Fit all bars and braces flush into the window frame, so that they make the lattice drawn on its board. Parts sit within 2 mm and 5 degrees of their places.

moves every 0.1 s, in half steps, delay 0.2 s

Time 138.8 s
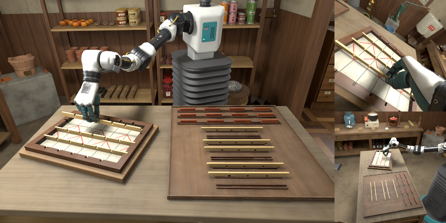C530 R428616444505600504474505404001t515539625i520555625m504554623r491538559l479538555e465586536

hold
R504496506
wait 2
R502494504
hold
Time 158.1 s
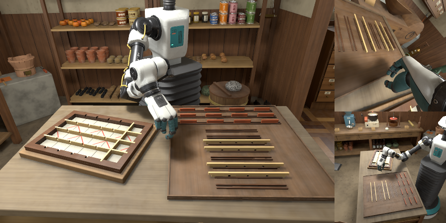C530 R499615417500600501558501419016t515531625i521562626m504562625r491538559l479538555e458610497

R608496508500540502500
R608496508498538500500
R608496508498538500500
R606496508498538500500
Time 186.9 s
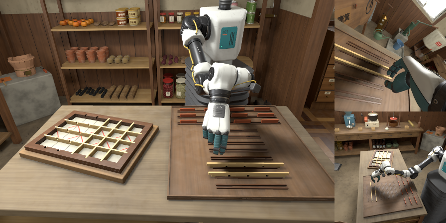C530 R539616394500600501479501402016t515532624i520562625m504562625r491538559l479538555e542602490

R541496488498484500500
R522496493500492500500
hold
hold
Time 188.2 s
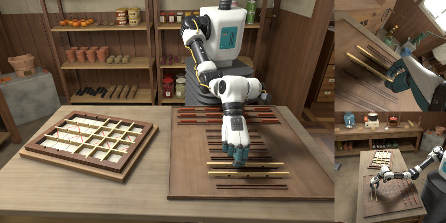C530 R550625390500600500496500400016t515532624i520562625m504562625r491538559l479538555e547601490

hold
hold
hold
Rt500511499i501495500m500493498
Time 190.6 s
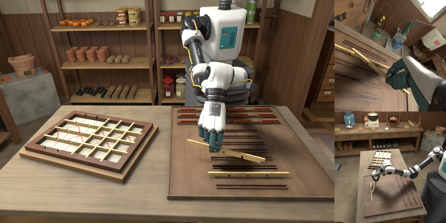C530 R532615397501600500471500404001t516540624i521557625m504555623r491538559l479538555e540603491

R400496541500540500500
R400498541500540500500
R398496541500540500500
R398496543502542498500
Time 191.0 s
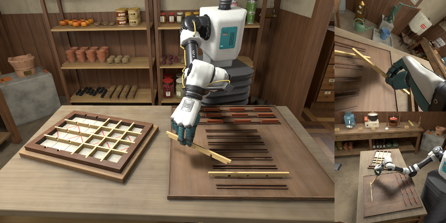C530 R512615404501600499446500416001t516540624i521557625m504555623r491538559l479538555e529609494

R398496543502542498500
R400496541500540500500
R398498543500540500500
R398496543500540500500
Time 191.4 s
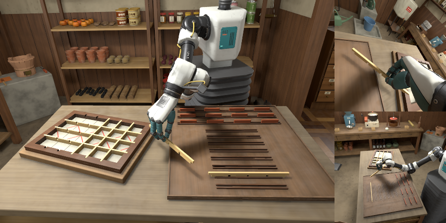C530 R492615412502600499425501434001t516540624i521557625m504555623r491538559l479538555e516610496

R398496543500542500500
R400496541500540500500
R400498541500540500500
R398496543500540500500
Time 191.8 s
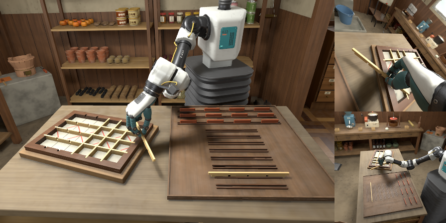C530 R469616421502600498409501459001t516540624i521557625m504555623r491538559l479538555e499608501

R398496543500542500500
R400496543500542500500
R400496541500540500500
R400496543500540500500
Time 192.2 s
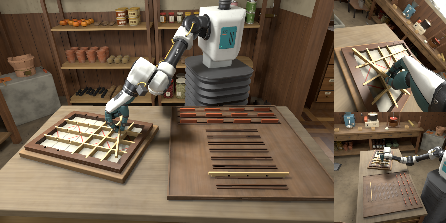C530 R452616427502600498402502482001t516540624i521557625m504555623r491538559l479538555e490604504

R400496543500540500500
R404496541500540500500
R412496535500534500500
R426496532500530502500
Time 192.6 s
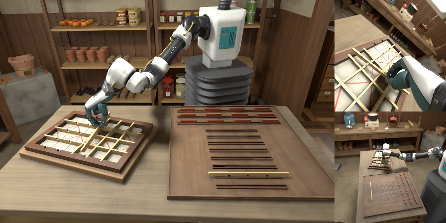C530 R432616435502600497400502509001t516540624i521557625m504555623r491538559l479538555e481598506

R445496525500522502500
R461494520500516502500
R479494511500510500500
hold
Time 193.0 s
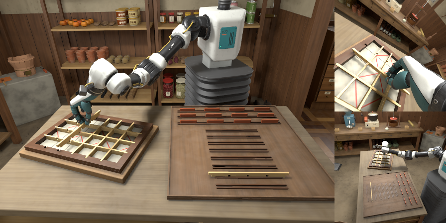C530 R418616440501600497404502527001t516540624i521557625m504555623r491538559l479538555e478592504

hold
hold
hold
R502498504498496502500
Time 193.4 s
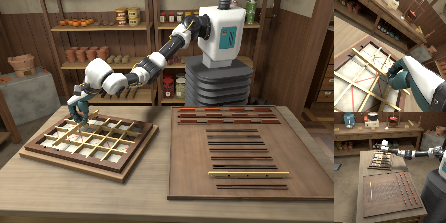C530 R416616441502600497405502531001t516540624i521557625m504555623r491538559l479538555e478590503

R502502506496490502500
R502506506494486502500
R502506506494486502500
R504506504496488502500
R504504504
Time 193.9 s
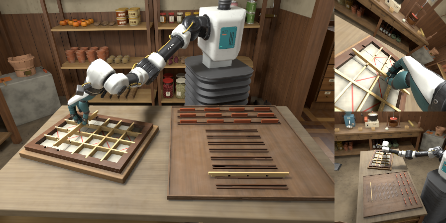C530 R416617441501600495403502525001t516540624i521557625m504555623r491538559l479538555e475592507

R504504502
R502504502
R502506502
R502508504
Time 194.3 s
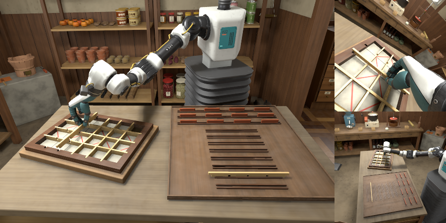C530 R416619441500600494402502520001t516540624i521557625m504555623r491538559l479538555e473594511

R502510504
R502508504
R502508504
R502508502
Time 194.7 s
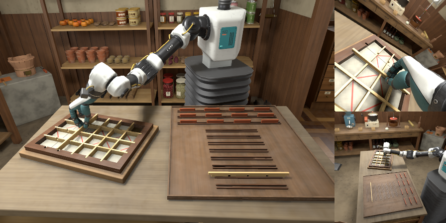C530 R416621441500600494402502520000t516540624i521557625m504555623r491538559l479538555e473594511

R502510502
R502506502
R502502504
hold
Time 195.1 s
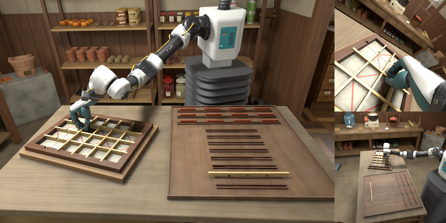C530 R416623441500600494402502520000t516540624i521557625m504555623r491538559l479538555e474595511

hold
R502498504t500493500i500504500m500505500
Rt501495499i499504500m501505500
Rt502496498i499504500
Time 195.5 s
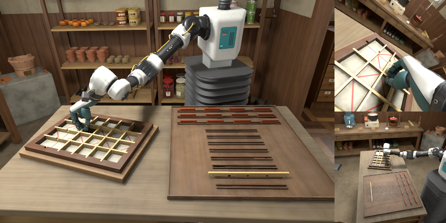C530 R416624441500600493402501520001t516540624i521557625m504555623r491538559l479538555e474595512

Rt500492499i500504500m500505500
Rt498495501m499504501
Ri501501501
Rm499501502
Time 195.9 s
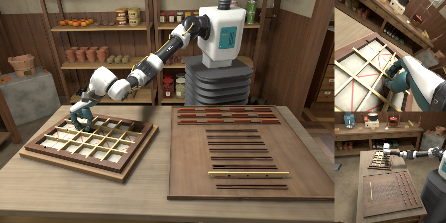C530 R416624441500600494402502520014t517533623i520562625m505561623r491538559l479538555e474595512

Rm500500501
Rm500499501
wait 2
R502476502
R506458500500498500500
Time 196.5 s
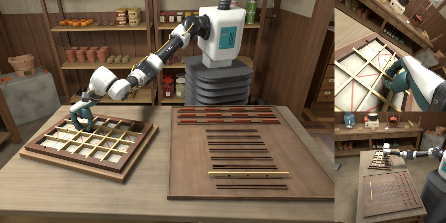C530 R416624441500600494402502520017t515531624i521562626m504562625r491538559l479538555e474595512

R531448490500490500500
R559456477500478500500
R588472465500468502500
R602486457502464502500
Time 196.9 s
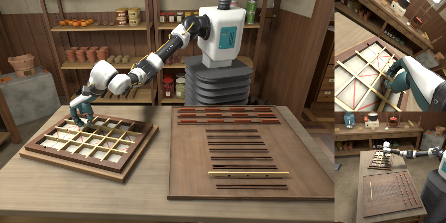C530 R419617439501600494401502517016t515531624i521562626m504562625r491538559l479538555e473594511

R611496454502460500500
R611496452500460500500
R609496452500460500500
R611496452500458502500
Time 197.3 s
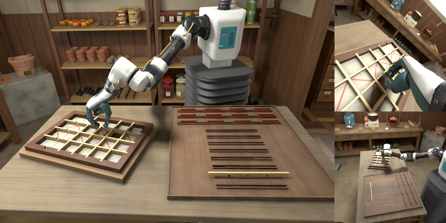C530 R439615431501600495400501492016t515531624i521562626m504562625r491538559l479538555e480599508

R611496452500458502500
R611498454500460502500
R611498452502460500500
R611496452502460500500
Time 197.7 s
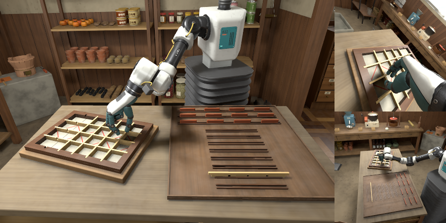C530 R459615421501600496406499465016t515531624i521562626m504562625r491538559l479538555e491605504

R609496452500460500500
R609496454500460500500
R609498452500458502500
R611496452500458502500
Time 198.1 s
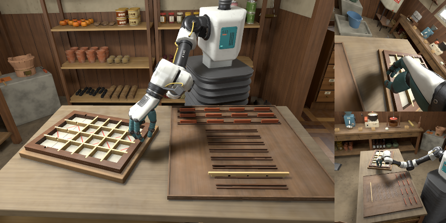C530 R480615412502600497419500442016t515531624i521562626m504562625r491538559l479538555e506607498

R611496452500460502500
R611496454500460500500
R611498452500460500500
R609496452500458500500
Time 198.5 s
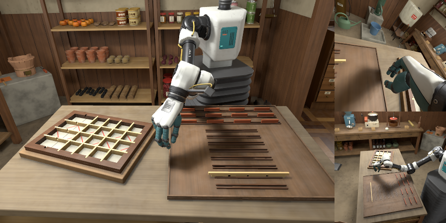C530 R501615402501600498437499422016t515531624i521562626m504562625r491538559l479538555e520607493

R611496452500458502500
R609496454500460502500
R611498454500460500500
R607496454500462500500
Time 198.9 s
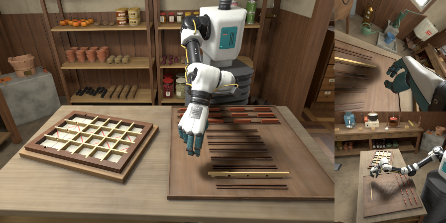C530 R522616392501600499461500408016t515531624i521562626m504562625r491538559l479538555e533601489

R598496459500464500500
R586496464500468500500
R563496475500476500500
R545496482498484500500
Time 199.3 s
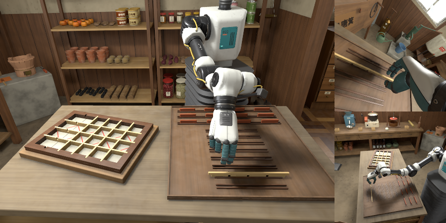C530 R542616383500600500485500401016t515531624i521562626m504562625r491538559l479538555e543592484

R524496493498492500500
hold
hold
hold
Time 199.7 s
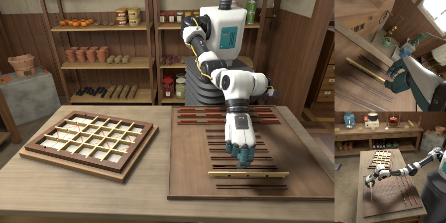C530 R550616380500600500495500400016t515531624i521562626m504562625r491538559l479538555e547585482

hold
hold
hold
R500496502
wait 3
R502508504
R502524504
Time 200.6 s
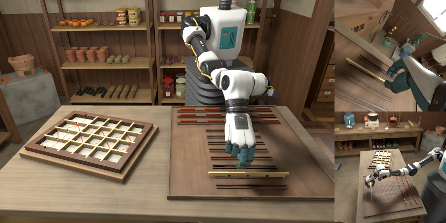C530 R550616380500600500495500400016t515531624i521562626m504562625r491538559l479538555e547585482

R502540504
R502544502
R502540504
R502530504
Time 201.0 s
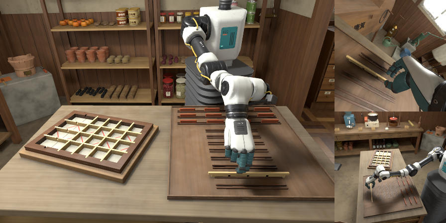C530 R550621380500600500495500400016t515531624i521562626m504562625r491538559l479538555e547587483

R502514504
hold
hold
hold
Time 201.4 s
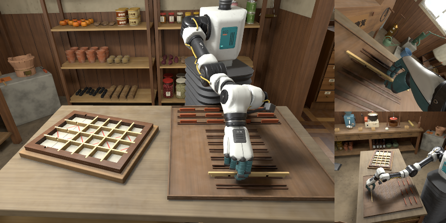C530 R550627380500600500495500400016t515531624i521562626m504562625r491538559l479538555e547589483

Rt500510500i500493499m500493498
hold
Rt501511499i500493498m500493498
Ri500492498m500493498
Rt501511497i500491497
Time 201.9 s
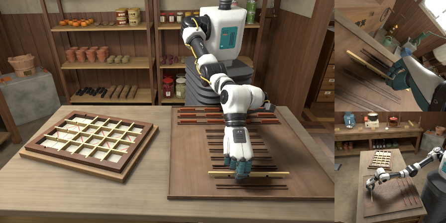C530 R550627380500600500495500400004t515538625i521557625m504557624r491538559l479538555e547589484

Rt501513495i499491496m501492496
Rt501515494i499491496m501491495
Rt501517493i499491496
Rt501521492
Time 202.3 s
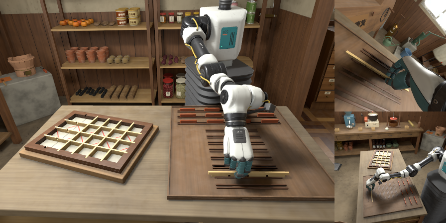C530 R550627380500600500495500400001t515538625i521554624m504554624r491538559l479538555e547589484

Rt501522491m501491495
hold
hold
R500478502
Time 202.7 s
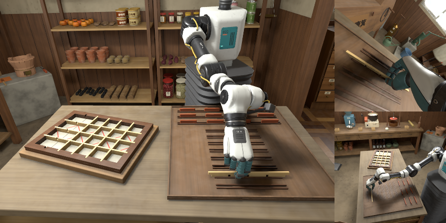C530 R550627380500600500495500400001t515538624i521554624m505554623r491538559l479538555e547589484

R498458504
R483434511500506500500
R463432520500514500500
R432450530500528500500
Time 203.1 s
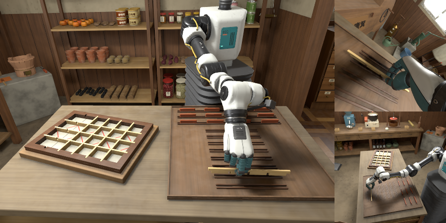C530 R549623380500600500495500400001t515539624i521554624m505554623r491538559l479538555e546588483

R410478541502536498500
R397496547502540498500
R393496548502542498500
R395496547500542498500
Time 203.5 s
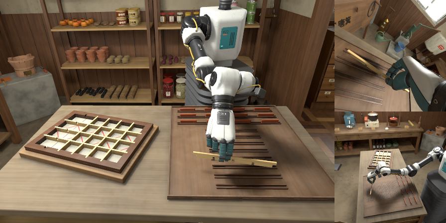C530 R536615386501600500477501403001t515539624i521554624m505554623r491538559l479538555e542593484

R395496547500542498500
R395498547502542498500
R395496547502542498500
R395496547502542498500
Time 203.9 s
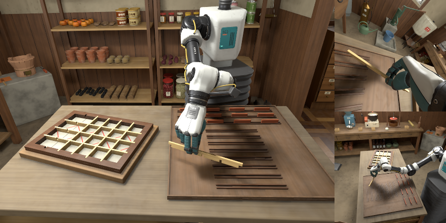C530 R515615394503600500451501413001t515539624i521554624m505554623r491538559l479538555e532601488

R397498547500540498500
R397498547500540498500
R397496547502540498500
R395496547502542498500
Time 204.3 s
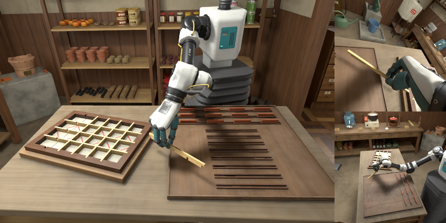C530 R495616403505600499429503430001t515539624i521554624m505554623r491538559l479538555e520604491

R395496547502542498500
R395496549500542498500
R397496547500542498500
R395496549500542498500
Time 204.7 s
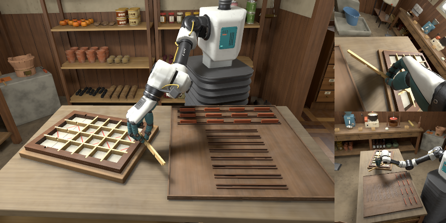C530 R474616411506600499412505452001t515539624i521554624m505554623r491538559l479538555e507604494

R395496547502542498500
R395496549502540498500
R397496547500540498500
R397496547500540498500
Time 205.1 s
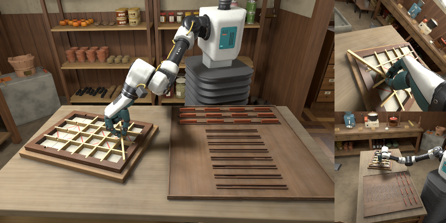C530 R454616420507600497403507478001t515539624i521554624m505554623r491538559l479538555e494601498

R399496547500542498500
R410494543502538498500
R424496538502532500500
R440494529500524500500
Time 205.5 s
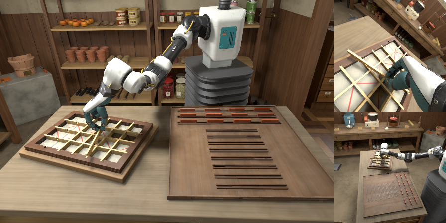C530 R434616428508600495401509506001t515539624i521554624m505554623r491538559l479538555e485595500

R459496522500516500500
R479496513500508500500
hold
hold
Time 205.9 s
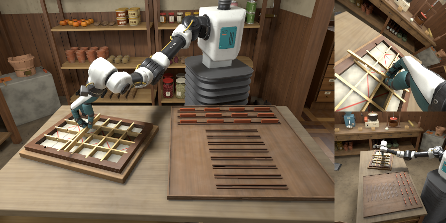C530 R423616433509599495403510520001t515539624i521554624m505554623r491538559l479538555e482589499

hold
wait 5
B499497497
B496490490
B493481482
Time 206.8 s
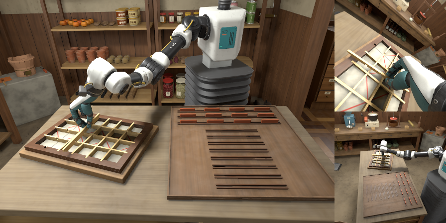C530 R422616433508600495403509521001t515539624i521554624m505554623r491538559l479538555e482589499

B491476477
B492478478
B495486486
hold
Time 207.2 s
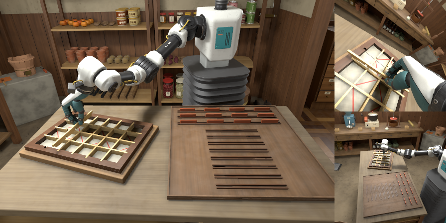C530 R410616441508600495404509525001t515539624i521554624m505554623r491538559l479538555e472588504

hold
hold
hold
hold
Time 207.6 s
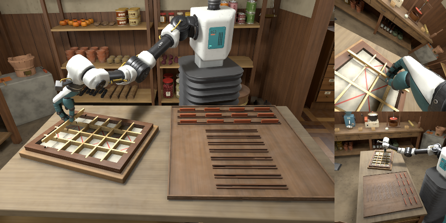C530 R403616445508600494404509527001t515539624i521554624m505554623r491538559l479538555e466589507

hold
hold
hold
hold
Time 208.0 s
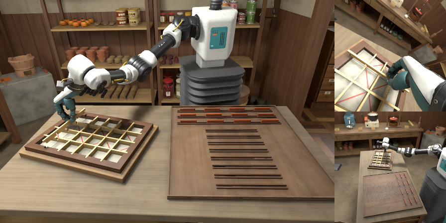C530 R403616445508600494404509527001t515539624i521554624m505554623r491538559l479538555e466588507

hold
hold
R502498504
R502502504502504500500
